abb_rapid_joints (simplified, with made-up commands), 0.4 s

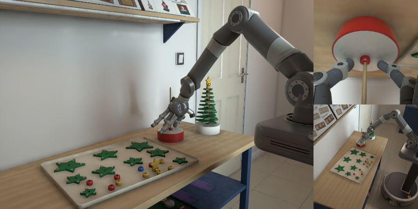R joints 9 45 10 97 -13 13 -96, 767 0 79, 47 6 -88, -13 99 0, 48, tips 0 -37 176, 30 119 162, 0 35 178, -30 119 162. Torso joints 729. Base. Camera -318 916 482, 78 -59 -20, -60 -80 -1
MoveAbsJ [9.4,44.8,10.3,96.7,-12.6,13.1,-96.2], v10, fine, tool0;
g_MoveTo 48.5;
Set_thumb [0.0,-36.8,176.0];
Set_index [30.3,118.7,162.2];
Set_middle [0.0,35.0,178.4];
Set_ring [-30.3,118.6,162.3];
Set_torso [729.4];
Set_base [0.0,0.0,0.0];

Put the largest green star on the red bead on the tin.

MoveAbsJ [8.9,36.7,9.6,107.9,-11.1,8.4,-92.6], v150, fine, tool0;
g_MoveTo 75.9;
Set_thumb [0.0,-50.8,175.9];
Set_index [30.3,122.8,158.3];
Set_middle [0.0,48.6,178.3];
Set_ring [-30.3,125.7,156.7];
Set_base [-0.2,0.0,0.0];
